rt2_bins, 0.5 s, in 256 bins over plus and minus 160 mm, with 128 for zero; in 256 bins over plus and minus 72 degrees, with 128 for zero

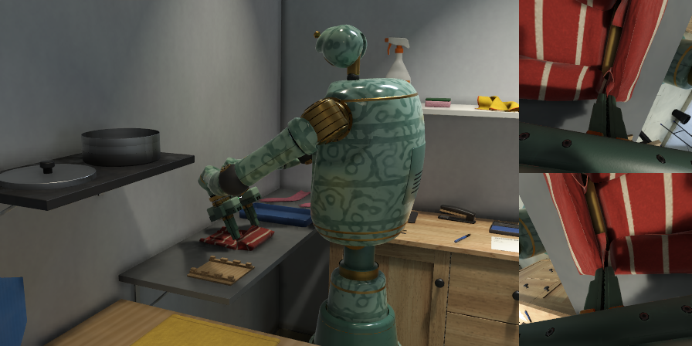R 413 -79 48, -43 -1 -90, 90 -1 -43, 2. L 410 70 45, -43 -1 -90, -90 0 43, 2. Base. Camera -454 1641 652, 43 -88 -21, -90 -44 0

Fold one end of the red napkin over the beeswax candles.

0 131 128 127 129 129 128 219 131 128 127 128 128 128 219 128 128 128
